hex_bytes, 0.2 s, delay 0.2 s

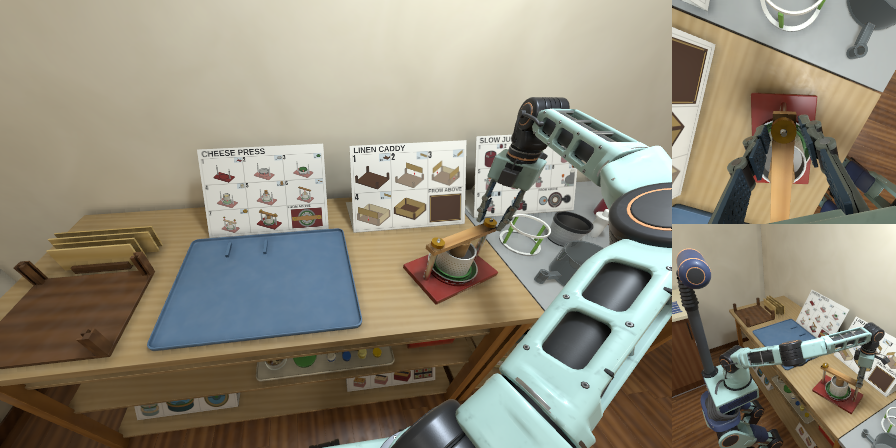R 434 455 575, 1 100 0, 68 0 -73, 42. Base. Head -7 40. Camera 632, 0 64 77, 100 0 0

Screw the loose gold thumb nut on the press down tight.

8008008008007F72D3B22800800800800800
